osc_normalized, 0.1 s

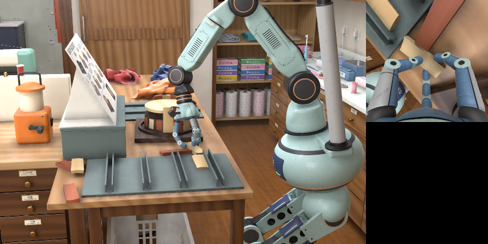R 368 56 21, -15 36 -92, 36 -85 -39, 30, tips 0 -18 143, 23 11 146, -24 11 146. Base. Camera 464 1737 633, -4 -95 -30, -100 4 0

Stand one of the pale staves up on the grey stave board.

[-0.003, 0.002, 0.020, 0.000, 0.000, 0.000, 0.79, 0.000, 0.000, 0.000, 0.000, 0.000, 0.000, 0.000, 0.000, 0.000, 0.000, 0.000, 0.000]
